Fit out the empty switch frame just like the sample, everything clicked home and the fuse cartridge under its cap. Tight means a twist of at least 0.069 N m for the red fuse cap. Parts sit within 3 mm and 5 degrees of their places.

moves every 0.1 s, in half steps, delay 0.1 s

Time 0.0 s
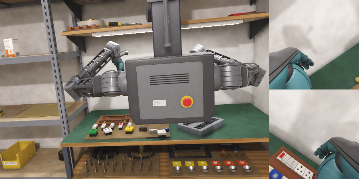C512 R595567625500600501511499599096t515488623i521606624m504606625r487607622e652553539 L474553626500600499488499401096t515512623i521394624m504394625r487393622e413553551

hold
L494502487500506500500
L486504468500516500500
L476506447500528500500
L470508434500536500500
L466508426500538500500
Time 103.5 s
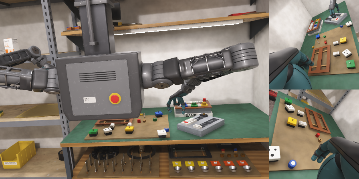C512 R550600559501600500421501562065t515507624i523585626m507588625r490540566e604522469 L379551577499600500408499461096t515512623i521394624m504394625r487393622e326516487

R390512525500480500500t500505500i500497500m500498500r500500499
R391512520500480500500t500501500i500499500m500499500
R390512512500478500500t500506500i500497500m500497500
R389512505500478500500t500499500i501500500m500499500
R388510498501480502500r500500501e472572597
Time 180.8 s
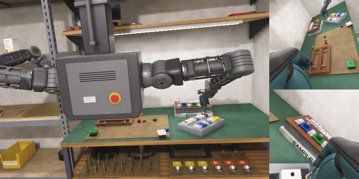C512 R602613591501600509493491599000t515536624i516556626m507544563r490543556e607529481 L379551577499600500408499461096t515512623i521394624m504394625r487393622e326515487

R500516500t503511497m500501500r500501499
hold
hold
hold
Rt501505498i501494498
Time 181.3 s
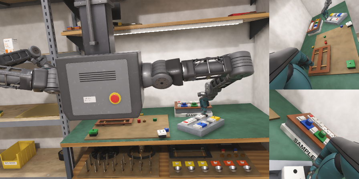C512 R602615591501600509493491599000t516536624i516556626m507545563r490543555e608530482 L379551577499600500408499461096t515512623i521394624m504394625r487393622e326515487

Rt499500500i500499500
Rt500498500i500502500
Rt500496500i499504500
R500500500t500493500i499507499m500500502r500499503
Rt500495500i499507499m500498507r500497506
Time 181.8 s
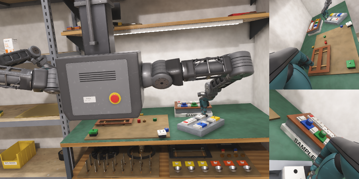C512 R602615591501600509493491599004t516533624i516559626m507545563r490543555e608530482 L379551577499600500408499461096t515512623i521394624m504394625r487393622e326515487

Ri500504500m500499504r500497507
Ri500501500m500499507r500498506
Rm500500505r500500505
Rm500500505r500500503
R500488500r500500502
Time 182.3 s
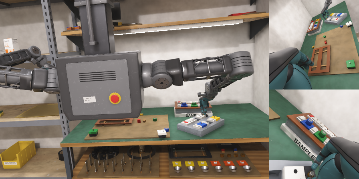C512 R602615591501600509493491599010t515529624i516564625m507543572r490540565e608530482 L379551577499600500408499461096t515512623i521394624m504394625r487393622e326515487

R500470500m499500502
R501458502
R501458502
R500470500
R499486498
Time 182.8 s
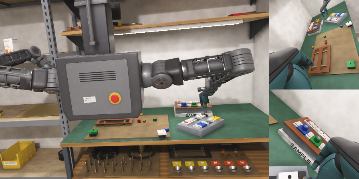C512 R602607591501600509493491599010t515529624i516564625m506543574r490540566e607527480 L379551577499600500408499461096t515512623i521394624m504394625r487393622e326515487

hold
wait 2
Rt500499501i500502501m500500501
Rt499491502i500512503m500501512
Rt499476502i502525502m499511532
Rt500465499i506533499m498539547
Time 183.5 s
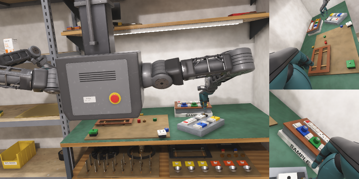C512 R602606591501600509493491599025t514520626i516577628m506544588r490540566e607526479 L379551577499600500408499461096t515512623i521394624m504394625r487393622e326515487

Rt501468496i506529496m500560537
Rt501480496i506517496m501547518
Rm502528502
Rm501510500
hold
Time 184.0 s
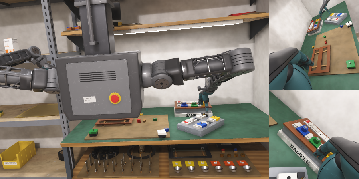C512 R602606591501600509493491599096t515489623i523602626m506603625r490540566e607526479 L379551577499600500408499461096t515512623i521394624m504394625r487393622e326515487

hold
R500476500e499502493
R494456502e498496488
R465454509500502500500
R431472512497504500500t500510502i501497500m500494500
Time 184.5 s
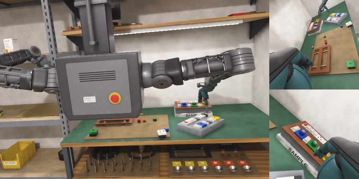C512 R599599592501600509494491599096t515488623i523601626m506606626r490540566e607526478 L379551577499600500408499461096t515512623i521394624m504394625r487393622e326515487

R405488518t500518502i501491500m500488500
R393502520497504500500
R391510520t500512500i500496498m500489500
R391510520498504501500t500511500i500494499m500489500
R391510520498504501500t500506500i500490500m500488500
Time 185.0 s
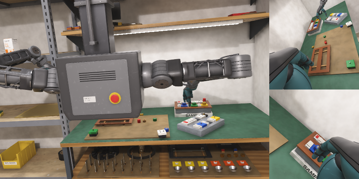C512 R575599596501600507497493600070t515507625i524592626m506592626r490540566e608533484 L379551577499600500408499461096t515512623i521394624m504394625r487393622e326515487

R391510520498504501500t500505500i500489500m500494500
R391510520497504500500t500504500i500499500m500499500
R391510520t500502500i500497500m500497500
R391510520499502498500
R392510518499504498500t500505499i499495499m500495499r500500498
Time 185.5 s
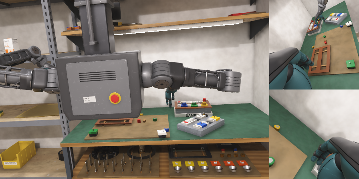C512 R544602602501600505501495600052t515514625i524581626m506582626r490540566e603555506 L379551577499600500408499461096t515512623i521394624m504394625r487393622e326515487

R391510520498504501500t500501500i500500499m500499500r500500501
R391510520498504501500t500499500i500500499r500500501
R393510520497504500500i500501500r500500501e436552586
R392510518e429542584
R393510520499504498500e423540579
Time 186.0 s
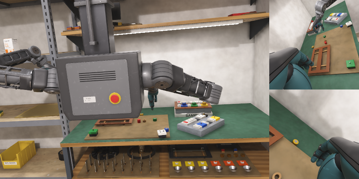C512 R515604608501600503504497600051t515514625i523580625m506581626r490540566e588571529 L379551577499600500408499461096t515512623i521394624m504394625r487393622e326516487

R391510520498504501500e416536574
R391510520498504501500e411530568
R392510518e408522562
R392510518500504500500e406516556
R392510518498504501500
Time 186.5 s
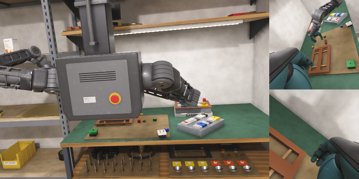C512 R489607613501600502508498600051t515514625i523580625m506581626r490540566e569578544 L379551577499600500408499461096t515512623i521394624m504394625r487393622e326516487

R392508518498504501500
R395510519
R406512517500502500500
R424518512500502500500e427496520
R454528508500502500500e458500509
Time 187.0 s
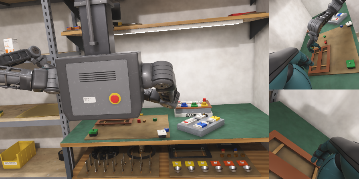C512 R463609618501600500511500599051t515514625i523580625m506581626r490540566e544580555 L379551577499600500408499461096t515512623i521394624m504394625r487393622e326516487

R483536504
R500526500
R502510499
hold
hold
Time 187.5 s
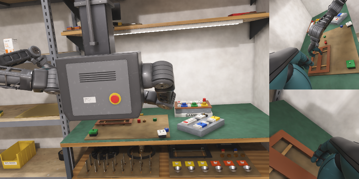C512 R459615618501600500511500599051t515514625i523580625m506581626r490540566e538581556 L379551577499600500408499461096t515512623i521394624m504394625r487393622e326516487

R504518499501498502500
R506536498
R505544496500498503500
R500536500
R498522501
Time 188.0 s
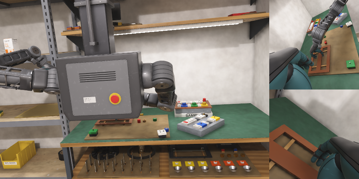C512 R459622618499600501510499599051t515514625i523580625m506581626r490540566e540583554 L379551577499600500408499461096t515512623i521394624m504394625r487393622e326516487

hold
hold
Rt500506500i500494501m500494500
R500500500t500511500i500488501m500488500
Rt500507500i500492500m500492500
Rt501514498i500494499m500493498r500500499
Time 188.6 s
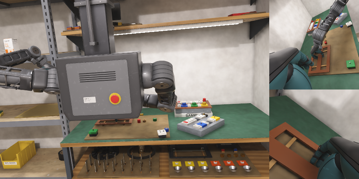C512 R459624618499600501510499599041t515519625i523575626m506575626r490540566e539584553 L379551577499600500408499461096t515512623i521394624m504394625r487393622e326516487

Rt502529491i499488496m500488495r500500497
Rt504540484i498481494m500482492
R500496500t504537485r500500497
R500476500i498480494m499481493r500500497
R500452500t503534487i498481495m499482494
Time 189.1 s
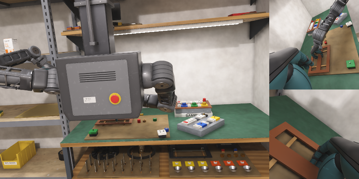C512 R459624618499600501510499599031t516525624i524571625m507571625r490540563e539584553 L379551577499600500408499461096t515512623i521394624m504394625r487393622e326516487

R506424500t502530489i498483495m499484494r500500497e507472518
R516408497500498500500t502526492i498487497m499487496r500501497e518466518
R548428485500492500500t501522494i499489498m499489497e552478503
R583460474500486500500t501518495i499490498m500490497r500501497e588492480
R602484466499482498500t501516495i500491498m500491497r500501498e608498460
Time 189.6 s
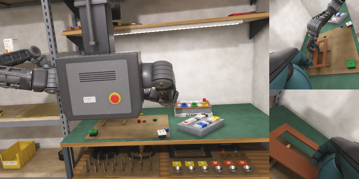C512 R466606616499600501506499600032t516524624i523572625m506571625r490541558e550579554 L378551577499600500408499461096t515512623i521394624m504394625r487393622e326516487

R606492465499482498500t501515496m500492498e610494451
R604498464500482500500t501516496i499491498r500501499e610490441
R605498466500482500500t502523493i499488497m500489496r500501499e609484434
R605498466499482498500t502526492i498487497m500487496e604474427
R605496466499482498500i498486497
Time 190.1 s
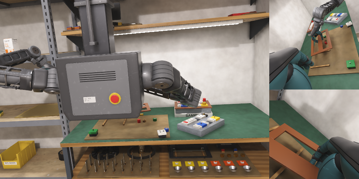C512 R491604607499600502491498600032t515524624i524571625m506571625r490542556e573577541 L379551577499600500408499461096t515512623i521394624m504394625r487393622e326516487

R605496466498484501500t502527492m499487496
R606498465498484501500t502526492
R606496465500482500500
R605496466500482500500t502523493i499488497m500489496
R605496466500482500500t502522494i499489497m500490497
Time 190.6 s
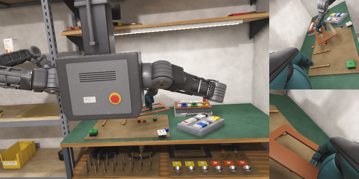C512 R518603597500600501475499597032t515524624i523571626m506570625r490543556e597565517 L379551577499600500408499461096t515512623i521394624m504394625r487393622e326516487

R605498466498482501500t501521494i499490497
R606496465498484501500t501520495
R606496465499484498500
R606496465499482498500t501521494
R605498466500482500500t502522494
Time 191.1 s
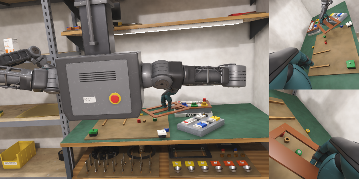C512 R546603587500600501460499591032t515523624i523571625m506570625r490543556e608542492 L379551577499600500408499461096t515512623i521394624m504394625r487393622e326516487

R605496466500482500500
R605496466500482500500t502524493i499489497m500489496e491444447
R605496466500482500500e490458454
R604496464500482500500e490472461
R595498466500482500500
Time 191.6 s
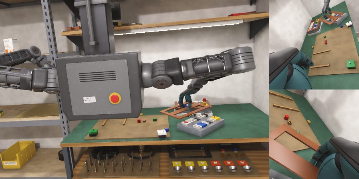C512 R577602577500600501444499583032t515523624i523570625m507570625r490543556e606523474 L379551577499600500408499461096t515512623i521394624m504394625r487393622e326516487

R583502471500484500500
R560524478500488500500
R538540486
R516548494
R506544498499498498500
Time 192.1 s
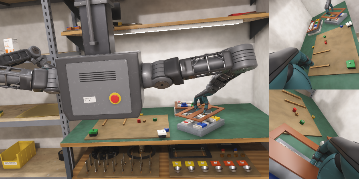C512 R593606571500600502436498577032t515523624i523570625m507570625r490543556e605523472 L379551577499600500408499461096t515512623i521394624m504394625r487393622e326516487

R500526500
R500510500
hold
hold
hold
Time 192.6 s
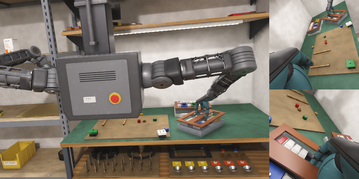C512 R594613571501600501436499576032t515523624i523570625m507570625r490543556e606525474 L379551577499600500408499461096t515512623i521394624m504394625r487393622e326516487

hold
R500496500
hold
Rt502525493
hold
